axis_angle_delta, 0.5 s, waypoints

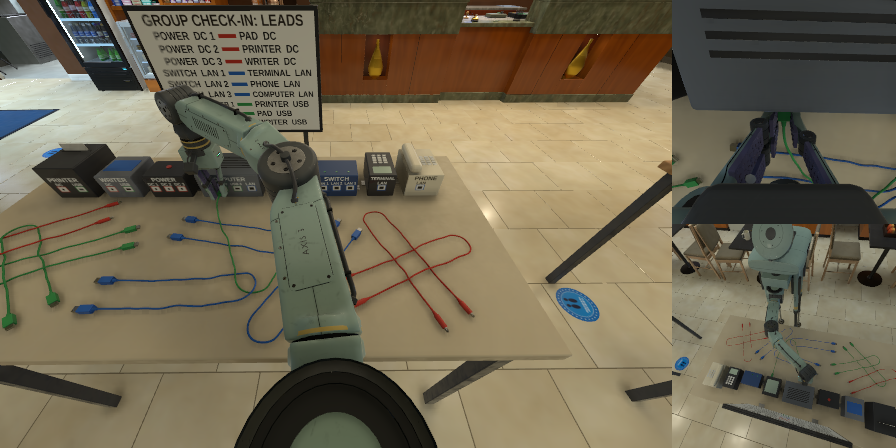R 805 349 849, 1 0 -100, 3 -100 0, 15. Base. Head 0 46. Camera 236 0 1294, 70 0 -72, 0 -100 0

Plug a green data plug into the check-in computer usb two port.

position: 0.6 -0.1 0.0; rotation: 0.20 -0.97 -0.11 1.1; gripper: 0.0
head: 0.1 0.0
